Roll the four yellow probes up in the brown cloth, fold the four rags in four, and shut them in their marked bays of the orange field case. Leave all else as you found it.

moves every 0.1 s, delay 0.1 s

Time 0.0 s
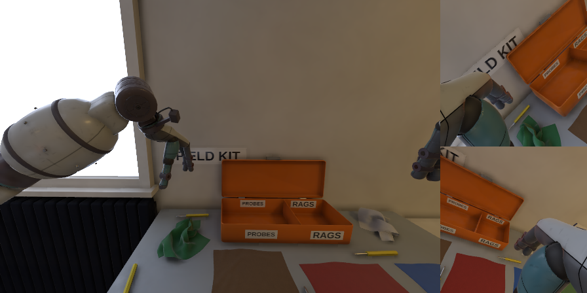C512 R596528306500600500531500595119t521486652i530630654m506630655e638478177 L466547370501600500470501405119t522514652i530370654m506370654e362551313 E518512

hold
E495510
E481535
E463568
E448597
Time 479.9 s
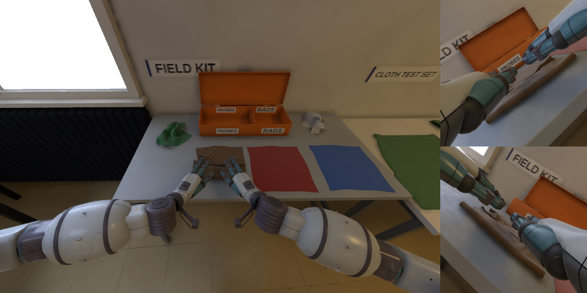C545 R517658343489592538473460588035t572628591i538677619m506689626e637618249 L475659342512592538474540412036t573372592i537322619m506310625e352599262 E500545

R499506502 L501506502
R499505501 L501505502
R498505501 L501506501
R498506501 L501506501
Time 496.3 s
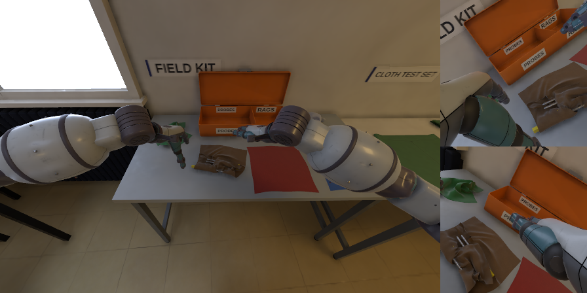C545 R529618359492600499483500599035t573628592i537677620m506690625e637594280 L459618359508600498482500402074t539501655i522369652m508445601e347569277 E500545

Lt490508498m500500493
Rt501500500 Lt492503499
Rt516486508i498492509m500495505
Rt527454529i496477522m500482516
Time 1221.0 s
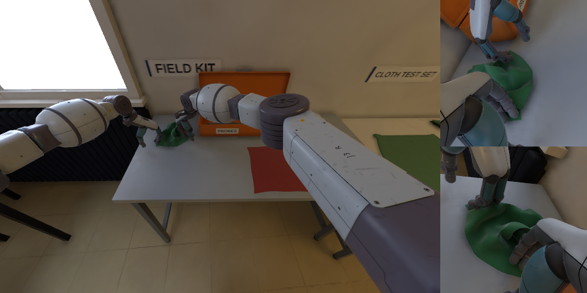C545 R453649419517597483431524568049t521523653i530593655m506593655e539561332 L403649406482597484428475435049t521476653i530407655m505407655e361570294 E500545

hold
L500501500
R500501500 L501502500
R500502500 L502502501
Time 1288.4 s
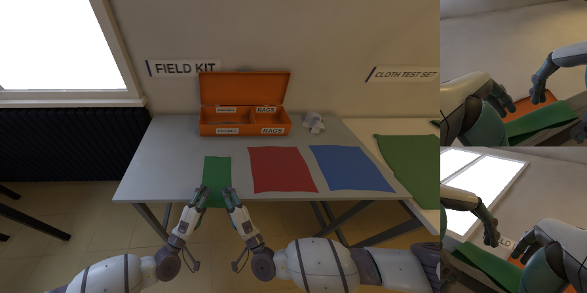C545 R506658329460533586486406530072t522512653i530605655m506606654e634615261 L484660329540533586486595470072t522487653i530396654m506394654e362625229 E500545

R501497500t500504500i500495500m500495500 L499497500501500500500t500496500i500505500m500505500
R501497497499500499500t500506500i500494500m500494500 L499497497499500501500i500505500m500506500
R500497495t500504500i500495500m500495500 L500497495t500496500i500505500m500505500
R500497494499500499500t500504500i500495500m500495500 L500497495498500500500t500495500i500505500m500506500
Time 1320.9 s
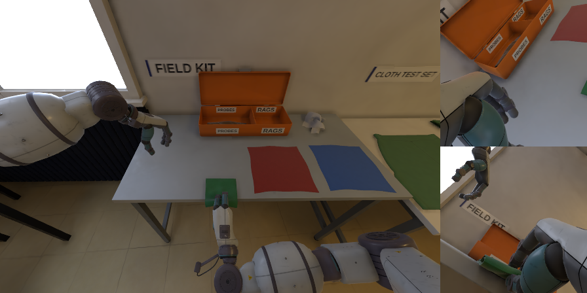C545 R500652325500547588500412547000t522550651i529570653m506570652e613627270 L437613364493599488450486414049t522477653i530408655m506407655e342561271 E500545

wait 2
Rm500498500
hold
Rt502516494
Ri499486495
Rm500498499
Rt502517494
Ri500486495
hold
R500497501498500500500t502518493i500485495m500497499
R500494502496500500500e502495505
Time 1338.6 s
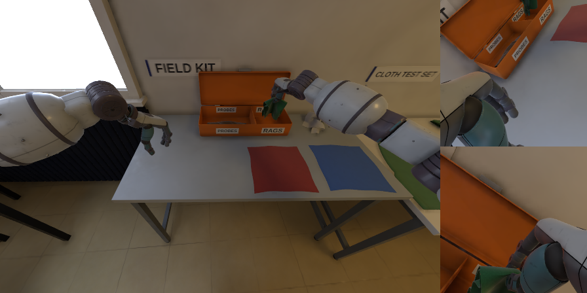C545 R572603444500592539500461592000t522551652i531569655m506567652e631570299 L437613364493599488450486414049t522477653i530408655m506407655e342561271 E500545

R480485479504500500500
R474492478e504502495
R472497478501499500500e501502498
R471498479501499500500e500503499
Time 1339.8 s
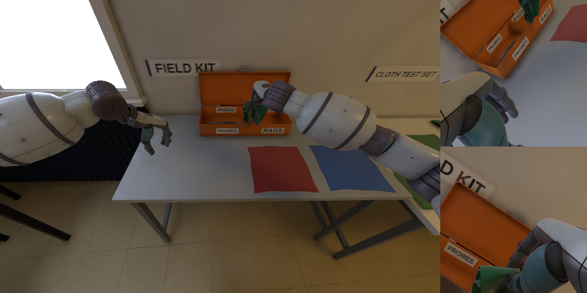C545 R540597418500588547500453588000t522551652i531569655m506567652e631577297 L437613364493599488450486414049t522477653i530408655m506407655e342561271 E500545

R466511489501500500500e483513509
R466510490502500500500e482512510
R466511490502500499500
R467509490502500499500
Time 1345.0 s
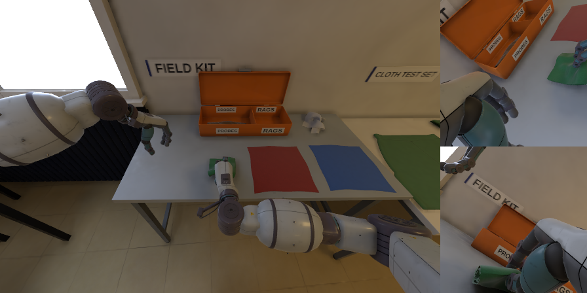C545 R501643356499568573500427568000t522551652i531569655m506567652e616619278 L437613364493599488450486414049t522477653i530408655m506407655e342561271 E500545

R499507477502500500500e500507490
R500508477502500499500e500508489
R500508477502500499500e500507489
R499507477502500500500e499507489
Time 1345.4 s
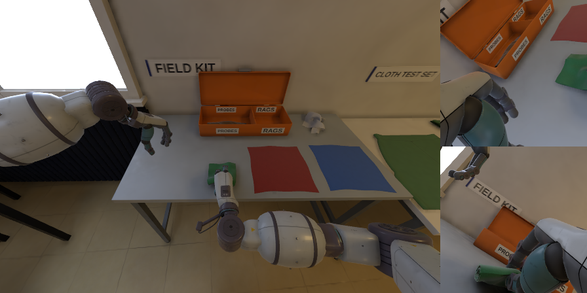C545 R500646346500566575500425566000t522551652i531569655m506567652e617623272 L437613364493599488450486414049t522477653i530408655m506407655e342561271 E500545

R499507477503501500500e499508489
R499507476505500500500e499509488
R499507476506500500500e499509487
R500507476507500500500e499508488
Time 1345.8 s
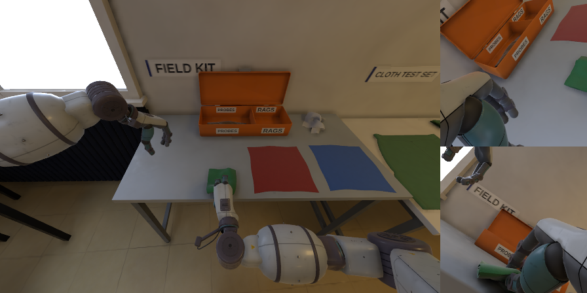C545 R500648337500563578500422563000t522551652i531569655m506567652e616626269 L437613364493599488450486414049t522477653i530408655m506407655e342561271 E500545

R500507476508500500500
R500507479508500500500
R499506483507500500500
R499505487504500500500
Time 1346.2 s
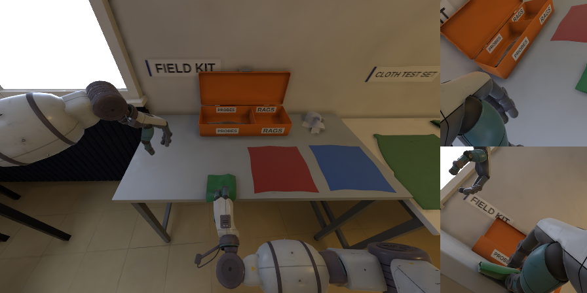C545 R500650328499554584500416554000t522551652i531569655m506567653e616629264 L437613364493599488450486414049t522477653i530408655m506407655e342561271 E500545

R500504491503500500500
hold
R500501499t502519492
hold
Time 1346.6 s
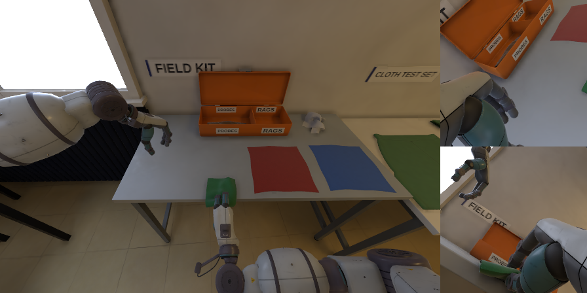C545 R500652324499550587500413550000t522551652i531569655m506568653e615631261 L437613364493599488450486414049t522477653i530408655m506407655e342561271 E500545

hold
R500501501t502518493
Rt501512496i499489496m500498500
R500501501t500499500i499498499m500503501
R500502501t500494501i499501500m500504501
Rt500490501i499505500m500507501e498499503
Rt500493501i500503500m500502501
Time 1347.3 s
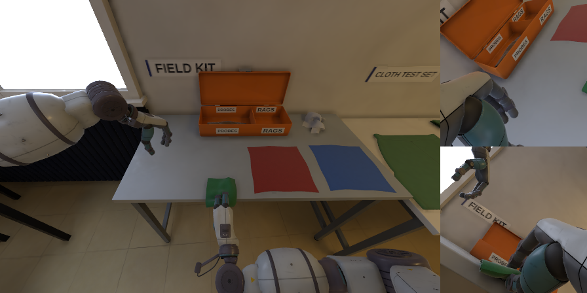C545 R500652325499550587500413550001t521549652i530570655m506570654e615631261 L437613364493599488450486414049t522477653i530408655m506407655e342561271 E500545

R500501500t500494501i500505500m500504501
R500502500500500500500t500498500i500502500m500501500
R500502500t500496500i500505500m500505500
Rt500499500i500501500m500501500
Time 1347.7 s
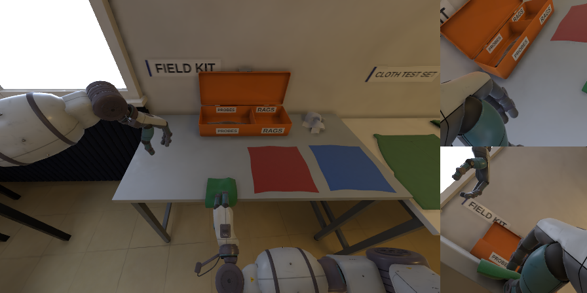C545 R500653325500550587500413550014t521541653i530575655m506575655e615631262 L437613364493599488450486414049t522477653i530408655m506407655e342561271 E500545

R500502500t500497500i500503500m500504500
R500501500501500500500t500499500i500501500m500501500
R500501500t500496500i500505500m500505500
R500501500t500493500i500507500m500507500
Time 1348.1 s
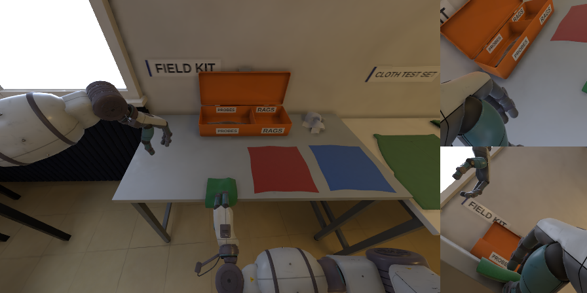C545 R500653325500549587500413549020t521538653i530578655m506578655e615631261 L437613364493599488450486414049t522477653i530408655m506407655e342561271 E500545

Rt500492500i500508500m500508500
Rt500494500
hold
hold
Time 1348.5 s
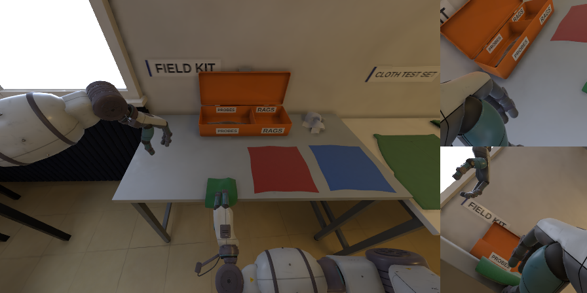C545 R500653325500549587500413549036t521530653i530586655m506586655e615631261 L437613364493599488450486414049t522477653i530408655m506407655e342561271 E500545

L503502497501499500500
R501501500t500499500i500501500m500501500 L506504492502499499500
R503501499500498500500t500498500i500502500m500502500 L511508487505499498500
R504501499501497500500t500499500i500501500m500501500 L515510483507499497500t500499500
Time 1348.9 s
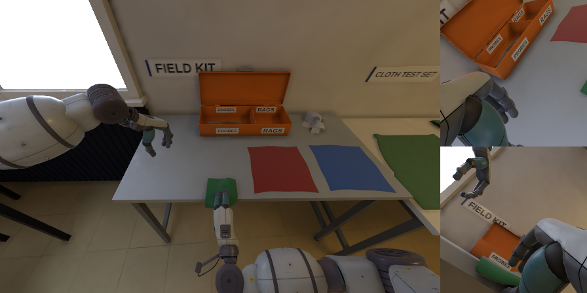C545 R500654325499549587500413549038t521529653i530587655m506587655e615631261 L438614362494599490451488414049t522477653i530408655m506407655e342562270 E500545

R505501499501496500500t501496500i500503500m500503500 L520513477508498496500
R505502499501496500500t501499500i500501500m500501500 L523515473509498495500m500501500
R506501498501496500500t500496500i500504500m500504500 L525517472510498494500
R506501498501496500500t500499500i500501500m500501500 L525517471510498494500i500501500
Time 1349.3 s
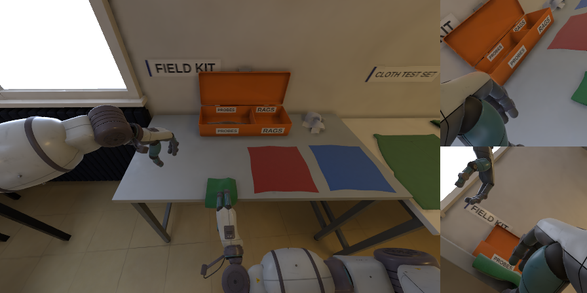C545 R502654324494547588497412547044t521526653i530590655m506590655e620628261 L448621352501600504453504412048t522476653i530408655m506408655e339566263 E500545

R506501499501496500500t500496500i500504500m500504500 L525517471510498495500
R506502499501496500500t500499500i500501500m500501500 L524517472510498495500t500499500m500501500
R506502499501495500500t500496500i500504500m500504500e511490502 L525517473510498495500
R506502499501495500500t500499500i500501500m500501500e511489503 L525517473510498494500i500501500
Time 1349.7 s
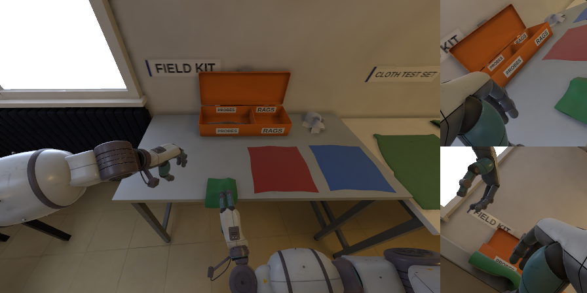C545 R504655324490546588494411546049t521523653i530593655m506593655e623625260 L457627343507598516456517412047t522476653i530409655m506409655e338571258 E500545

R506501499501496500500t500496500i500504500m500504500 L525517472511498494500
R506501498500496500500t500499500i500501500m500501500 L525518473512498494500e505528487
R506501498500496500500t500496500i500504500m500504500 L525517475514498493500
R506501499501496500500t500499500i500501500m500501500 L524516478516498493500
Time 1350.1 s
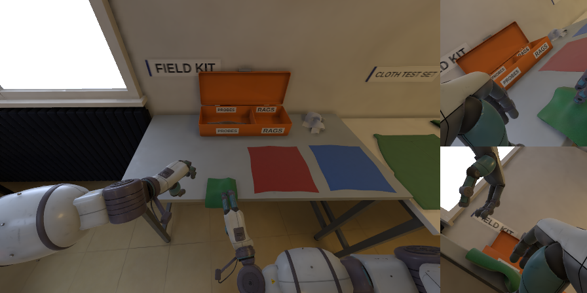C545 R506655323484545588492411545055t521521653i530596655m506596655e628621261 L468633332514594532461535415046t522475653i530409655m506409655e340581253 E500545

R506502500501496500500t500495500i500504500m500504500 L524517479517498493500
R506501499501495500500t500498500i500501500m500501500 L524518480518498493500
R505501499501495501500t500496500i500503500m500503500 L523518480518498493500
R506502498501496501500t500499500i500501500m500501500 L522519481518498493500t500501500i500498500m500498500e520542473
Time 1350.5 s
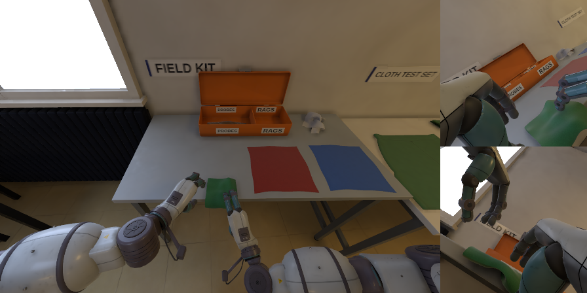C545 R508655323479544587489410543062t521517653i530599655m506599655e632617260 L478639324522582553468558425045t522475653i530410655m506409655e345598245 E500545

R505501499501496500500t500497500i500503500m500503500 L519521483517497493500t500503500i500497500m500497500e520539473
R505501499500496500500t501499500i500501500m500501500 L516523486517497493500t500501500i500498500m500498500e521536474
R504501500500495500500t501497500i500502500m500502500 L513524488518497493500t500504500i500496500m500496500e521532476
R503501499501495500500 L511526491518498494500t500501500i500499500m500499500
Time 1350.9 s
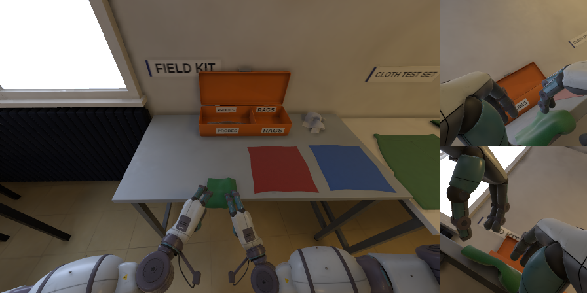C545 R510656322473543586486410541067t521514653i530602655m506602655e636613260 L486648317528562574478579442051t522477653i530406655m506406655e355616231 E500545

R501500499 L509526498516498495500t500504500i500496500m500496500
R498501499500498500500 L507524505513499495500t500501500i500499500m500499500
R496501500 L505518509509499496500t500504500i500496500m500496500
L504512508505500498500t500507500i500494500m500494500
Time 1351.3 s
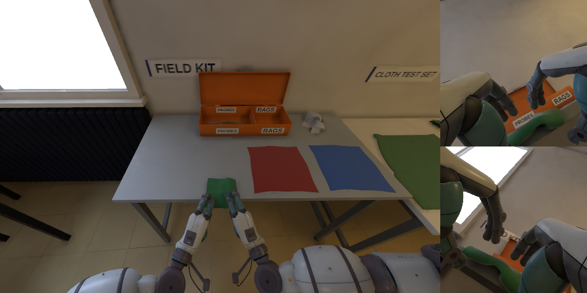C545 R510656322470543585485410540069t522513653i530602655m506603655e637612260 L490656318530545584485589458057t522480653i530403655m506403655e362625229 E500545

R498500500 L502506505t500507500i500493500m500493500
L500502502501500500500t500505500m500496500
L500500500
hold
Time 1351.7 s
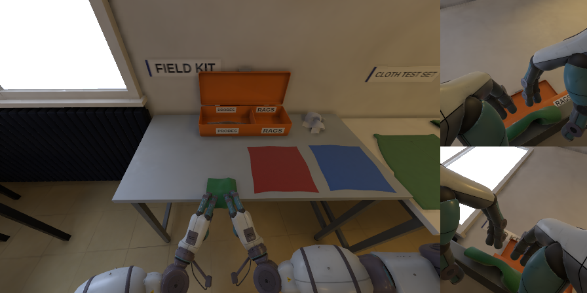C545 R509656322470543585485410540069t522513653i530602655m506603655e636612260 L490657319531542585485591460070t521487653i530397655m506397655e364626229 E500545

Ri500501500m500501500
R501501501501500501500 L500501502
R501501503 L500501504501500500500
R500501504502500501500 L499501506502500500500
R500501504 L499501506502500499500
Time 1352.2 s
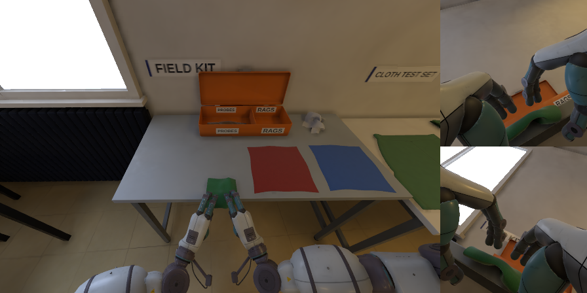C545 R509656323469541586486409539070t522513653i530603655m506603655e636612260 L490658320531542586485591461070t521488653i530397655m506397655e364626230 E500545

R500502504502500501500 L500501505
R501501504502500501500 L501500505501500499500
R500501504502500501500 L500500505502500500500
R500501504t500499500i500501500 L500501505502500500500m500499500
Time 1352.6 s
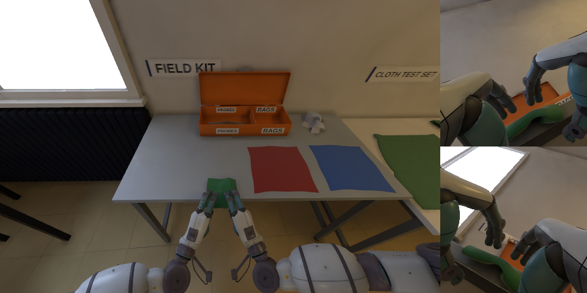C545 R510656324469539587487408536070t522513653i530603655m506603655e635613261 L490658323531540586486592463070t521488653i530397655m506397655e365627231 E500545

R500501504502500501500 L500502505
R501501504 L500501505501500499500
R501501504502500501500e498499505 L499501505502500499500
R501501504t500502500i500498500m500498500 L499500505
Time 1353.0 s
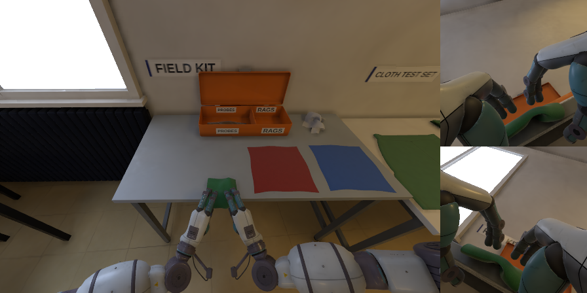C545 R510657326468536588488407534071t522512653i530604655m506603655e635614261 L490658325532538587487593465071t521488653i530397655m506396655e366628232 E500545

R501501504502500500500t500504500m500499500 L500501505501500500500
R501500503t500509500i500494500m500497500 L500501505501500499500t500498500i500501500m500502500
R500497501t500502500i500498500m500497500 L500500504502500499500t500497500m500501500
R500496500t500503500i500496500m500495500 L499498504t500491500i499505500m500503500
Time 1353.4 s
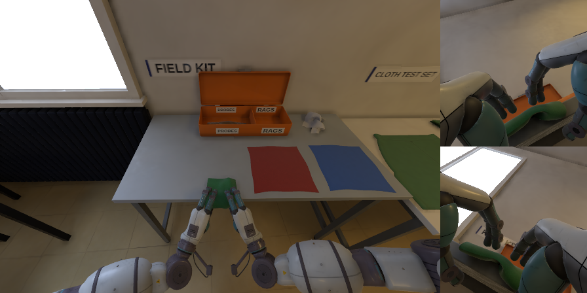C545 R510657327468534588488406532061t522518653i530600655m506601655e634613262 L490658327532535588488594467069t521486653i530397655m506397655e367628233 E500545

R501496498499500500500t500503500i500495500m500495500 L499497502t500497500i500502500m500503500
R501497497498500500500m500494500 L499496499t500496500i500504500m500505500
R500497496t500504500i500495500m500494500 L500496497499500501500t500497500i500505500m500505500
R500497497498500499500t500504500i500495500m500494500 L500496496498500501500i500505500m500505500
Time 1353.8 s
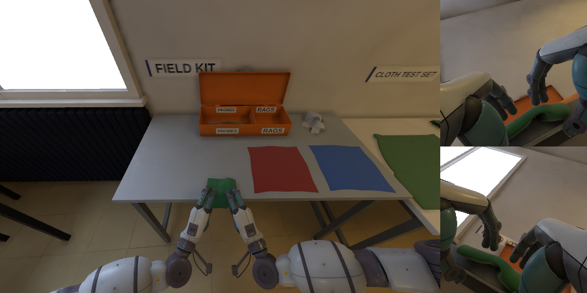C545 R510655326468536588488407534054t522520653i530595655m506594655e635612262 L490657327532535588488594468060t522481653i530401655m506401655e366628233 E500545

R500497497t500504500i500495500 L500497497498500501500t500497500i500506500m500505500
R500498498498500500500t500504500i500496500m500497500 L500498497498500500500t500497500i500506500m500505500
R500499499498500500500t500504500 L500498498498500500500t500496500i500506500m500505500
R500498500t500505499i500496499m500497499 L500498498498500501500t500496500i500505500m500505500
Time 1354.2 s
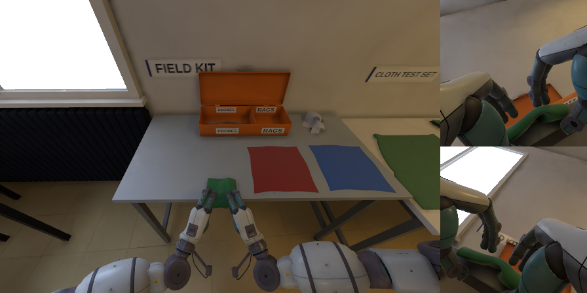C545 R510655325468538587488408536043t522525653i530589655m506589655e636612261 L490656326532538587487593465049t522478653i530409655m506408655e365627232 E500545

R500498500499500499500t499501500i500499500m500498500 L500498499498500501500t500496500m500504500
R500498500498500499500t499503500i500498500m500498500 L500498499498500501500t500496500i500502500m500504500
R500498500498500499500t500504500i500498500m500499500 L500498500498500501500t500496500m500502500
R500498499498500499500t500501500i500499500m500499500 L500498500498500501500t500496499i500505499m500502499
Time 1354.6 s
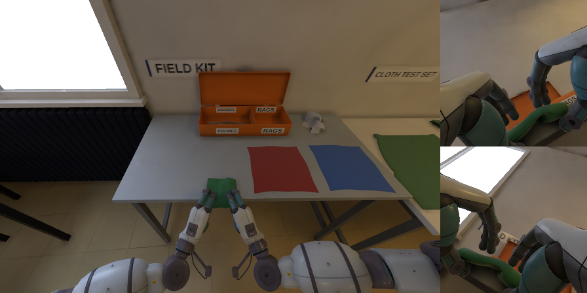C545 R510654325469541586487409538037t521529653i530587654m506587655e637611261 L490655325531541586486591462039t522473653i530413655m506413655e364626232 E500545

L500499500498500500500t499500500i500502500m500502500
R500499500498500500500t500505499i500497499m500498499 L500499500498500500500t499497500i500502500m500503500
R500498500498500500500t500501500i500499500m500499500 L500498499498500501500t500496500i500503500m500501500
R500498500498500499500 L500498499498500501500t501489498i500508498m500503499
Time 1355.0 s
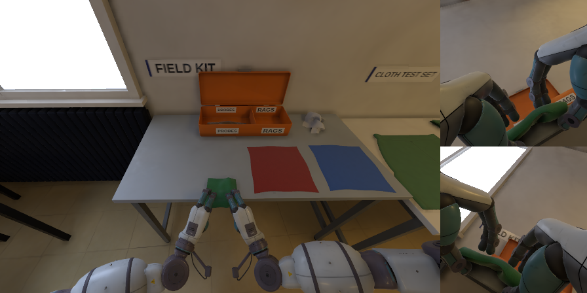C545 R510653325469543585486410541032t522532653i530584654m506585654e638610261 L490655325531543585485590459032t521469653i530417655m506416654e364626231 E500545

R500498499t500504499i500498500m500498500 L500498499498500501500t500499500i500501500m500502500
R500499500498500499500t500500501i500500501m500499500 Lt500501500i500501500m500501500
R500498500t500503500i500497500m500497500 L500498500498500501500t500495499i500504499m500502499
R500498500498500500500t500504499i500497499 Lt500500501i500499500m500501500
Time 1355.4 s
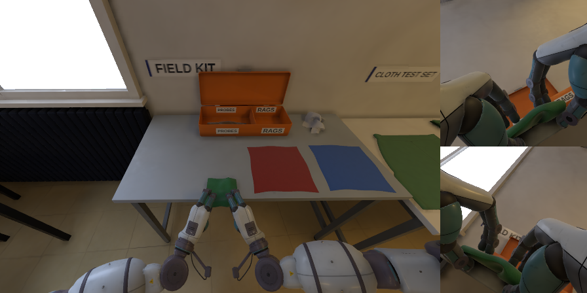C545 R510653325470546584485411543030t521533653i530584655m506584654e638610261 L490654325530545584484589457027t522466653i530420654m506418654e363625231 E500545

Rt500501500i500498500m500499500 L500499500499500500500t500496500i500502500m500501500
Rt500502500i500498500m500499500 Lt499503501i500497501m500499501
Rt501509498i500494499m500497499 Lm500500501
Rt502518495i500489497m500494498
